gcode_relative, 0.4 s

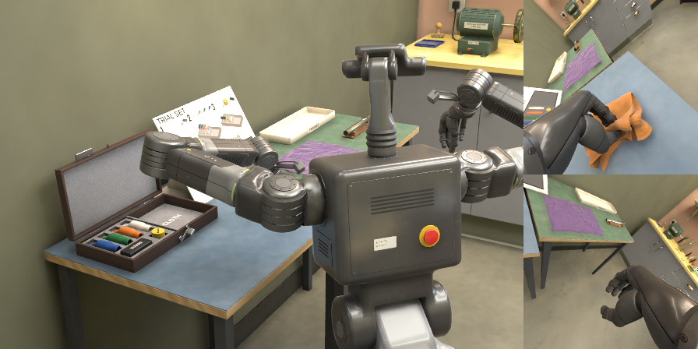R 399 -377 173, -1 0 -100, 98 -18 0, 27, tips 15 26 124, 21 68 125, 4 68 125, -13 67 122, -28 70 110. L 484 73 17, 1 0 -100, -70 72 0, 1, tips 15 -28 123, 23 -44 123, 6 -44 123, -10 -40 60, -21 -40 54. Base. Camera -1264 649 862, 89 -26 -37, -29 -96 -2

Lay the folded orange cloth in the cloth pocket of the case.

T1 G91 G1 X1.2 Y-0.1 Z-0.6 A0.0 B0.0 C0.0 S26.0
T2 G91 G1 X3.2 Y-2.0 Z23.7 A0.0 B0.0 C0.0 S0.0
T2 M100 (middle) -0.3 1.0 0.2
T2 M100 (ring) 0.1 -1.0 -2.5
T2 M100 (little) -0.5 -1.3 -2.3
